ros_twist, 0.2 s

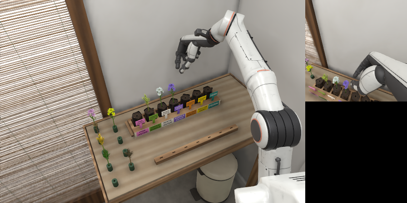R 729 -2 288, -2 42 -91, 100 7 1, 2, tips 21 49 176, 23 83 178, 9 62 105, -14 57 94, -31 56 85. Base. Camera -79 356 918, 70 -19 -68, -33 -94 -8

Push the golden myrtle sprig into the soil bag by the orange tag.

twist: {linear: {x: -0.005, y: 0.027, z: 0.227}, angular: {x: 0.00, y: 0.00, z: 0.00}}
gripper: {position: 0.004}
thumb: {thumb_x: 0.000, thumb_y: 0.000, thumb_z: 0.000}
index: {index_x: 0.000, index_y: 0.000, index_z: 0.000}
middle: {middle_x: 0.000, middle_y: 0.000, middle_z: 0.000}
ring: {ring_x: 0.000, ring_y: 0.000, ring_z: 0.000}
little: {little_x: 0.000, little_y: 0.000, little_z: 0.000}
cmd_vel: {linear: {x: 0.000, y: 0.000}, angular: {z: 0.00}}
